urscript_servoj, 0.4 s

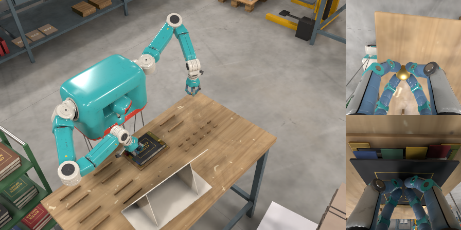R joints 65 46 -64 132 75 -73 -40, 311 -60 57, 1 41 -91, -72 64 28, 9, tips 0 -11 123, 12 0 123, 0 11 123, -12 0 123. L joints 71 125 -95 139 -88 61 77, 220 475 55, -1 0 -100, 64 77 -1, 15, tips 0 14 123, 14 0 123, 0 -15 123, -14 0 123. Torso joints 430. Base. Camera 1316 -731 1494, -52 48 -71, 71 70 -4
servoj([1.1354, 0.8091, -1.1217, 2.3038, 1.3081, -1.2713, -0.6948]) # right
rq_move(236) # right
set_thumb([0.000, -0.011, 0.123]) # right
set_index([0.012, 0.000, 0.123]) # right
set_middle([0.000, 0.011, 0.123]) # right
set_ring([-0.012, 0.000, 0.123]) # right
servoj([1.2403, 2.1731, -1.6583, 2.4219, -1.5411, 1.0634, 1.3526]) # left
rq_move(224) # left
set_thumb([0.000, 0.014, 0.123]) # left
set_index([0.014, 0.000, 0.123]) # left
set_middle([0.000, -0.015, 0.123]) # left
set_ring([-0.014, 0.000, 0.123]) # left
set_torso([0.430])
set_base([0.000, 0.000, 0.0000])

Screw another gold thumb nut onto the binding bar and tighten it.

servoj([1.1265, 0.8043, -1.1304, 2.2962, 1.2996, -1.2662, -0.6989]) # right
rq_move(227) # right
set_thumb([0.000, -0.016, 0.126]) # right
set_index([0.019, 0.000, 0.125]) # right
set_middle([0.000, 0.011, 0.124]) # right
set_ring([-0.011, 0.000, 0.123]) # right
servoj([1.2666, 2.0406, -1.5908, 2.4424, -1.5492, 1.1198, 1.5359]) # left
rq_move(254) # left
set_thumb([0.000, 0.001, 0.115]) # left
set_index([-0.005, 0.000, 0.112]) # left
set_middle([0.000, 0.004, 0.112]) # left
set_ring([0.005, 0.000, 0.112]) # left
set_base([0.000, 0.000, 0.0001])
